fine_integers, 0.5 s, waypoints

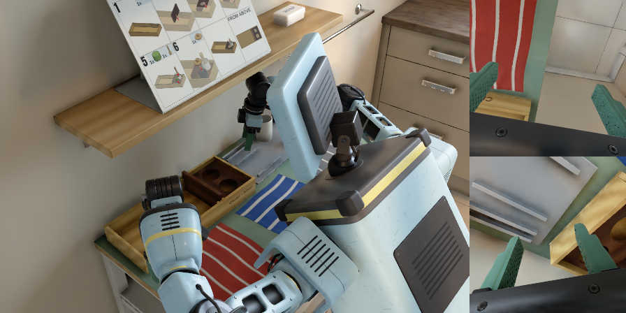R 597 -122 121, 15 14 -98, -75 66 -2, 61. L 328 407 194, 0 0 -100, 0 100 0, 110. Base. Camera -299 819 1052, 57 -56 -61, -72 -69 -4
59699,-12201,12136,-12093,26861,1015,6087,32823,40677,19380,-5,31412,-9,11000,0,0,0

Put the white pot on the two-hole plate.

61134,-20181,12044,-6525,27591,745,7384,32821,40683,19374,-4,31415,2,11000,0,0,0
